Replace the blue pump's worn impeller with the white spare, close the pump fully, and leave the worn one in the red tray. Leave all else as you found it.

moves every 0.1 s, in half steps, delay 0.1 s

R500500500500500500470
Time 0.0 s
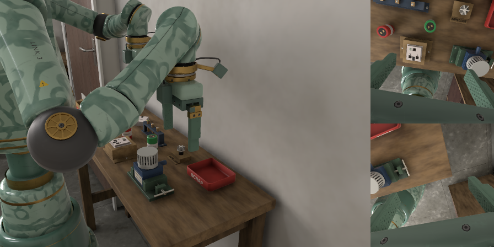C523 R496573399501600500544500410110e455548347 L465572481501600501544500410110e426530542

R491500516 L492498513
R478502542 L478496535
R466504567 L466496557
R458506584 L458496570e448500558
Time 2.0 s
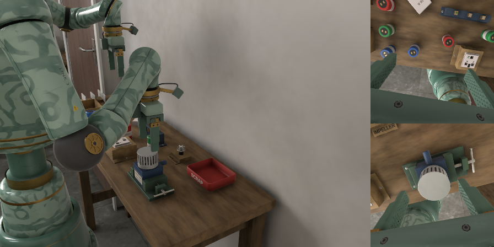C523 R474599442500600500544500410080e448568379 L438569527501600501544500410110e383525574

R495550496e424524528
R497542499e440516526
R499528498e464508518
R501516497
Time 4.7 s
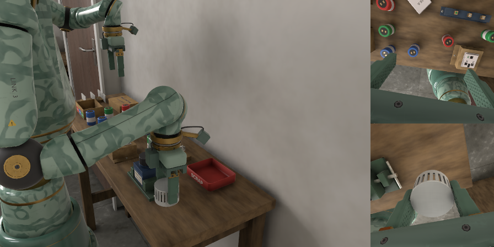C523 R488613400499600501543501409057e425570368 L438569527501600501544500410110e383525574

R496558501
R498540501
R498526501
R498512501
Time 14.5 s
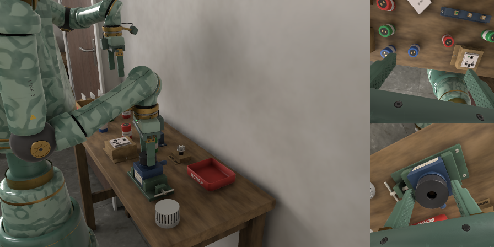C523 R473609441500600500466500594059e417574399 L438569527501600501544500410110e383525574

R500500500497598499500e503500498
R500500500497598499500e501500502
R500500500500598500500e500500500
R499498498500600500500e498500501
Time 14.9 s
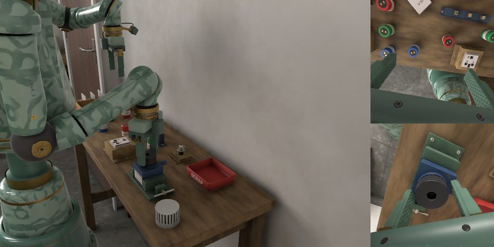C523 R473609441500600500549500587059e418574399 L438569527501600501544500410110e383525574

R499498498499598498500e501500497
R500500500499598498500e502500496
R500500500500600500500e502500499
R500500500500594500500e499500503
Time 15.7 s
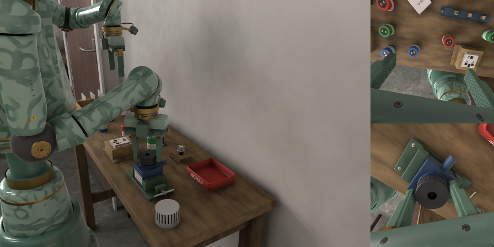C523 R473609441500600500598500480048e418574398 L438569527501600501544500410110e383525574

hold
R500498500500490500500
R500498500500452500500e529502468
R500496500500414500490
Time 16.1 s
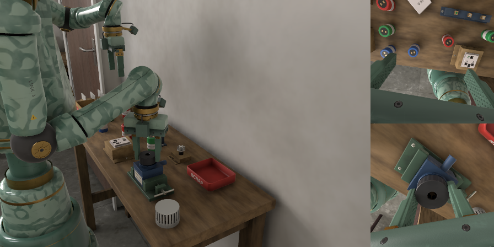C523 R473609441500600500599500486048e418574398 L438569527501600501544500410110e383525574

R500494500500398500500
R500494500500396500500e560492446
R502494499501398502500
R502494499501396502500
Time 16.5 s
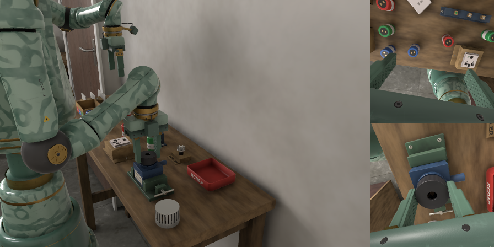C523 R473609441500600500580500560047e429574387 L438569527501600501544500410110e383525574

R502494499501398502500e558482460
R502494499501398502500
R502494499500398500500
R502494499500396500500e535486483
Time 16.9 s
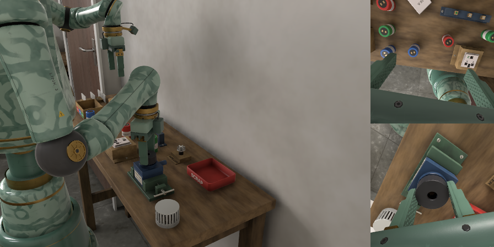C523 R473609441500600500514500599047e440570378 L438569527501600501544500410110e383525574

R502494499500396500500e514496495
R502494499501398502500e506498501
R502494499499396503500e506498501
R502494499499398503500e504498502
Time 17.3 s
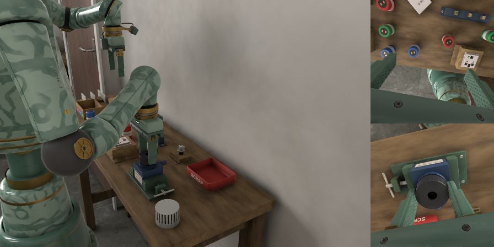C523 R473609441500600500439500579047e444569376 L438569527501600501544500410110e383525574

R502494499501396502500e506498501
R502494499501398502500e509498499
R502494499501398502500e507498500
R502494499501398502500e506498501
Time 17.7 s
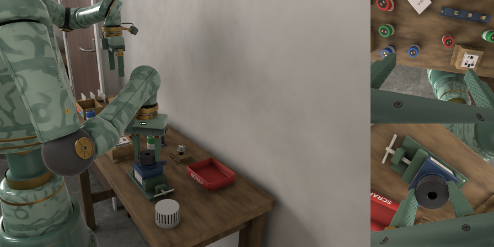C523 R473609441501600500401501511047e444569376 L438569527501600501544500410110e383525574

R502494499499398503500e506498501
R502494499499398503500e504498502
R502494499499398503500e506498501
R502494499499408503500e513496498
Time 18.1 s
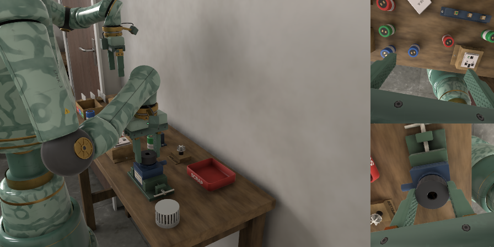C523 R473609441501600500422501437047e444569376 L438569527501600501544500410110e383525574

R500494500499444503500
R500498500
hold
hold
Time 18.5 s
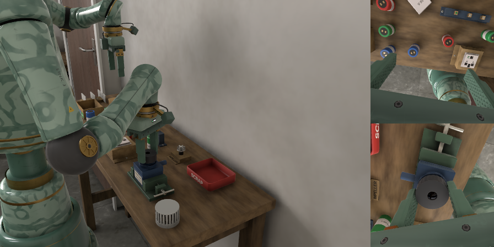C523 R473608441500600500448500415047e446568376 L438569527501600501544500410110e383525574

R500480500
R505464497500504500500
R525464480500524500500
R549472459500548500500
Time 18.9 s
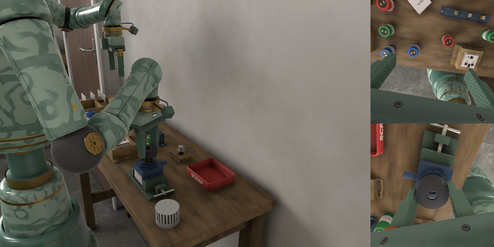C523 R474604441500600500447500415047e449567375 L438569527501600501544500410110e383525574

R571486441500566500500
R583500433500576500500
R588512430499580498500
R586522431496582498500
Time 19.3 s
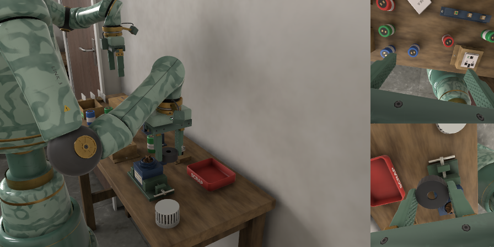C523 R491601427499600501410500455047e449566371 L438569527501600501544500410110e383525574

R581538435496580498500
R569556445499574498500
R541574465499550498500e466524567
R516582484498522497500e458524577
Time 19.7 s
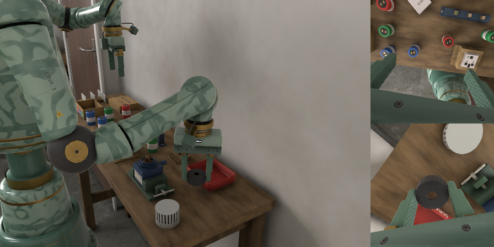C523 R507611414499600501401499511047e445569378 L438569527501600501544500410110e383525574

R502574496e465516563
R498554501e480508538
R498538501
R498526501500500500500
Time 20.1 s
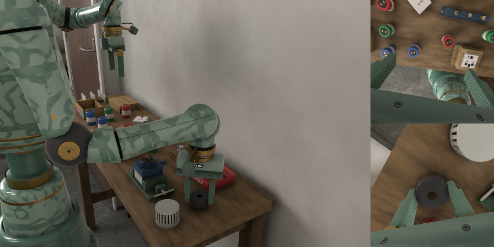C523 R508625413500600500401500517047e439572391 L438569527501600501544500410110e383525574

hold
hold
R500504500
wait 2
R500500500500500500517
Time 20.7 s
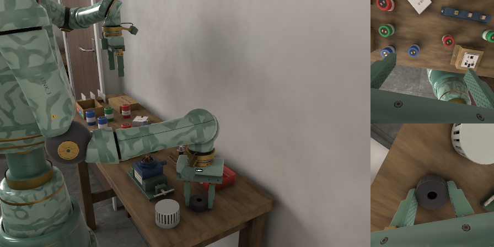C523 R508627413500600500401500517047e438572393 L438569527501600501544500410110e383525574

hold
R500498500
hold
hold
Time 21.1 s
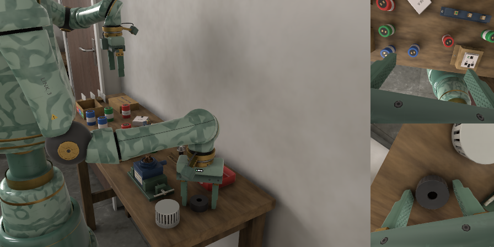C523 R508627413500600500402500517064e438572393 L438569527501600501544500410110e383525574

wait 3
R498464501
R498430501
R495416503500510500500
R485418513501524502480
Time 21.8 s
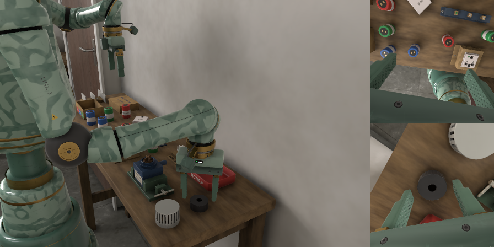C523 R508622413501600500402501517064e439572389 L438569527501600501544500410110e383525574

R459428533501552502500
R436444551500578500500
R419462565498590501500
R414478569498594501500
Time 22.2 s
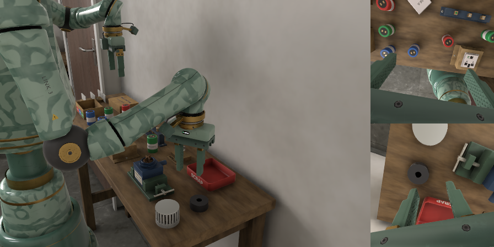C523 R500604420501600500415501552044e439572386 L439569527501600501544500410110e383525574

R412490570500594500500e462508516
R414498569500590500500e473504499
R425510556501578502500e455506523
R441518545501564502500e429506556
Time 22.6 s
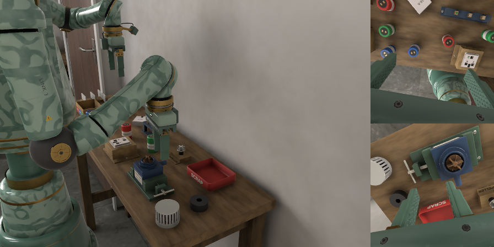C523 R481601435501600499470501595044e431574390 L438569527501600501544500410110e383525574

R466512525500536500500e447502543
R488504508e483498514
Re500498500
R501500497501500502500
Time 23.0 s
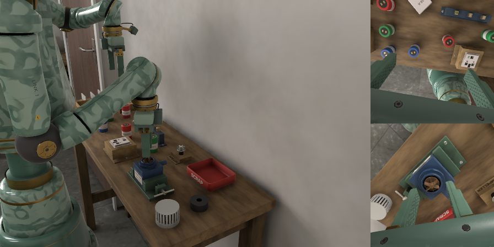C523 R473604441501600500500500600044e420574398 L438569527501600501544500410110e383525574

hold
hold
R500514500
R500526500e479500515
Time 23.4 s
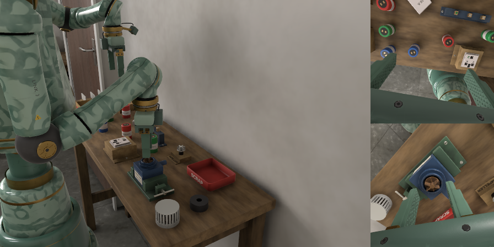C523 R473604441500600500500500600044e421574397 L438569527501600501544500410110e383525574

R498522501e489500502
R500516500e498500497
hold
hold
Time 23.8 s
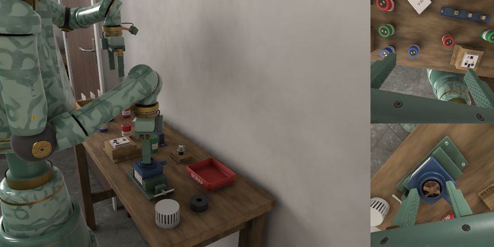C523 R473609441500600500500500600044e418574399 L438569527501600501544500410110e383525574

hold
R500500500500500500475
hold
hold
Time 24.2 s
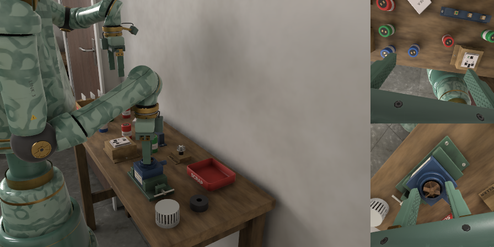C523 R473609441500600500500500600027e418574399 L438569527501600501544500410110e383525574

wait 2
R497498499500500500495
hold
R500500500
hold
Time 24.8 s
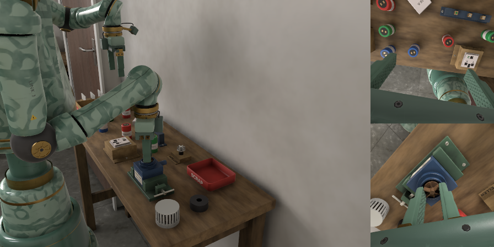C523 R473609441500600500500500600023e417574399 L438569527501600501544500410110e383525574

hold
R500480500
R500464500
R507460503502498499500e559498462
R512462507502496499500e617484420
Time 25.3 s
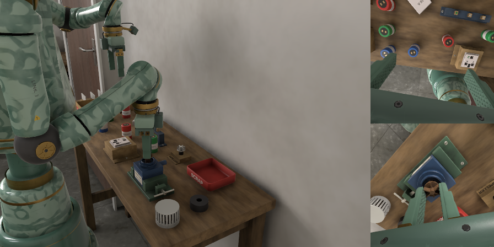C523 R473605441500600500500500600023e421574396 L438569527501600501544500410110e383525574

R513464501500496500500e631472415
R537474497499488503500e604468458
R571480507501476504500e584472498
R594488513501468502500e567476524
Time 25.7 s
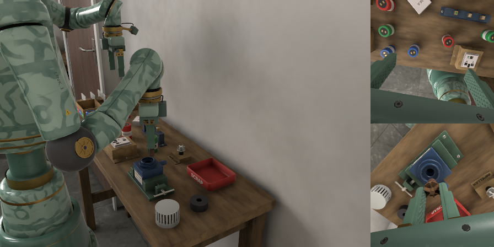C523 R478598442501600500494500600023e445570383 L439569527501600501544500410110e383525574

R607498514500464500500e553482539
R607508514502464499500
R607516514502464499500
R588528512501468497500
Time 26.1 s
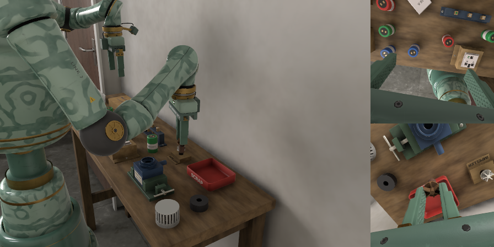C523 R497597444499600499471500596023e458565390 L438569527501600501544500410110e383525574

R566538511502472496500
R541550506502482496500e482506548
R513558501501494497500e464516547
R497546499499498498500e469514529
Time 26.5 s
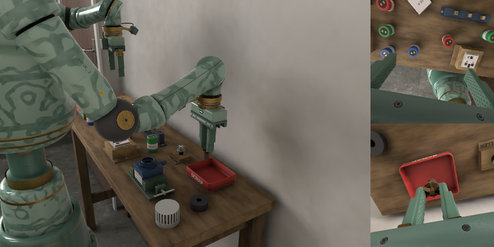C523 R515604447499600500451499587023e461563401 L438569527501600501544500410110e383525574

hold
R499504498
hold
hold
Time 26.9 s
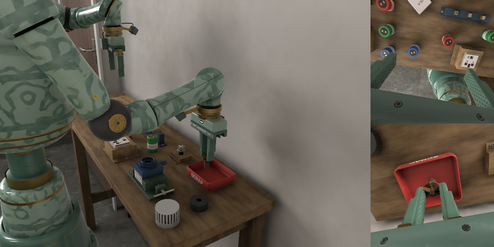C523 R515611447500600500449500586023e457565405 L438569527501600501544500410110e383525574

R500516500
R500538500
R497542499e478506525
R499530498e480506524
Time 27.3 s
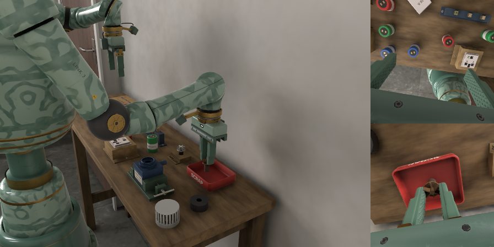C523 R516616447499600500449500586023e456565406 L438569527501600501544500410110e383525574

R497514499e487502513
hold
hold
hold
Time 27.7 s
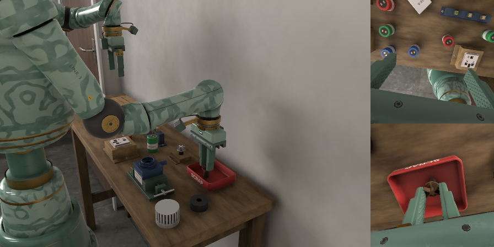C523 R515619447500600500449500586023e453566410 L438569527501600501544500410110e383525574

R499502498500500500521
hold
R500500500
hold
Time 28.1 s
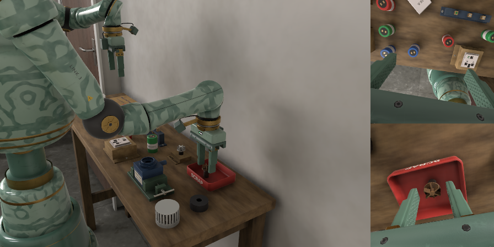C523 R515620447500600500449500586044e453566410 L438569527501600501544500410110e383525574

hold
hold
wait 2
R500474500
R496450505500498500500
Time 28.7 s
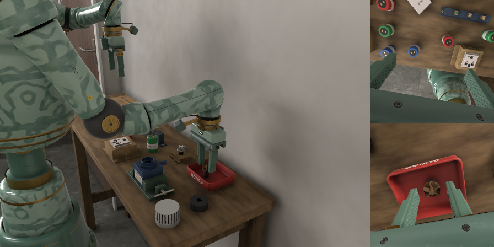C523 R515619447500600500449500586044e453566410 L438569527501600501544500410110e383525574

R484454526500486500500
R466468550500474500500
R455480569500466500500
R448488584501462502500
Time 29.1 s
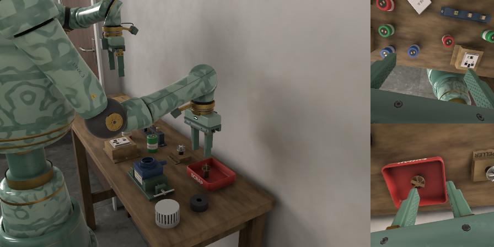C523 R512610453501600500440500580044e454565409 L438569527501600501544500410110e383525574

R443498587499462503500e494492538
R447506582500464500500
R459518564500468500500
R472524544501474502500
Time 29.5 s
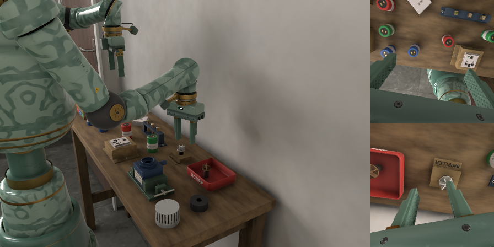C523 R499610473501600500418501557044e452564418 L438569527501600501544500410110e383525574

R486516522503484501500
hold
R499500498
hold
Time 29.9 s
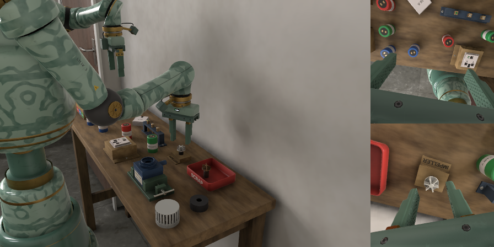C523 R496613478500600500413500549044e450563422 L438569527501600501544500410110e383525574

R499502498
R502516499
R502528499498502501500
R502526499
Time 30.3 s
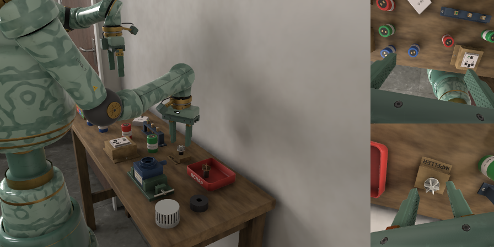C523 R496615477500600500413500549044e449563422 L438569527501600501544500410110e383525574

R500518500
hold
hold
hold
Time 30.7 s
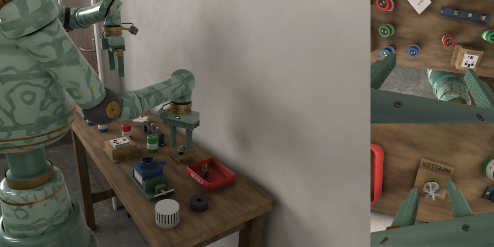C523 R496619477500600500413500550044e448563423 L438569527501600501544500410110e383525574

R502500499500500500475
hold
hold
hold
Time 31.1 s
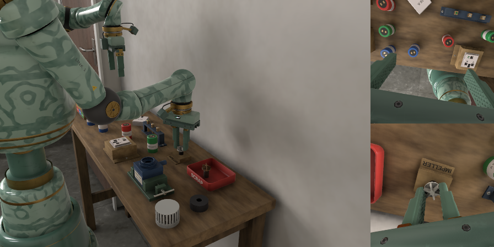C523 R497619477500600500413500550023e448563423 L438569527501600501544500410110e383525574

hold
R498498501502500499495
hold
R499500498
hold
R500496500
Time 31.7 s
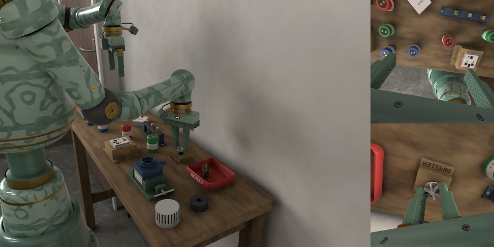C523 R497619477500600500413500550023e448563423 L438569527501600501544500410110e383525574

R500480500
R500460500
R501438497
R497422495498498501500e537494477
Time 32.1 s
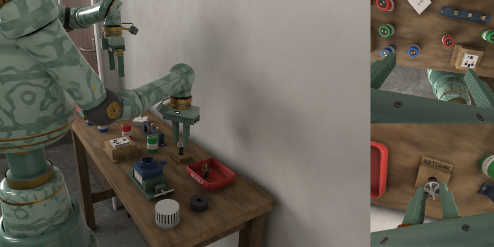C523 R497613477500600500413500550023e449564422 L438569527501600501544500410110e383525574

R485428474498486501500e541498450
R469442448498470501500
R451458425499462503500
R439474411499458503500
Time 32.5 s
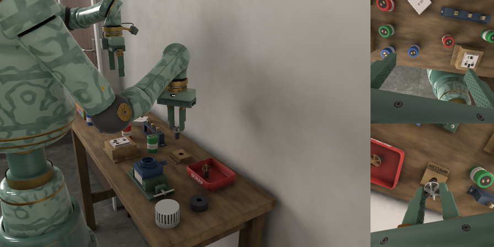C523 R493600472501600500408501539023e456564411 L439569527501600501544500410110e383525574

R437486405499458503500
R437496405499458503500
R443508413498460504500
R451516425497464502500
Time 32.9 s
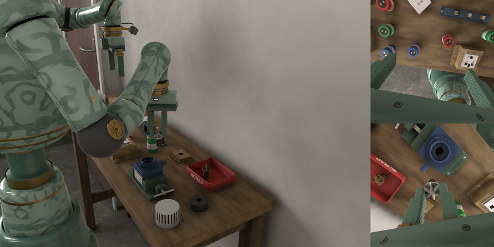C523 R478596449501600501400501505023e456565387 L438569527501600501544500410110e383525574

R469528455498478501500
R486536480
R497524495
hold
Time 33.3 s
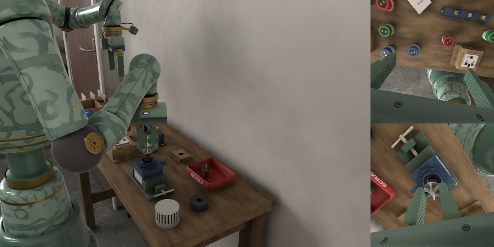C523 R473602441500600500400500491023e449567376 L438569527501600501544500410110e383525574

hold
R499500498
hold
R500504500
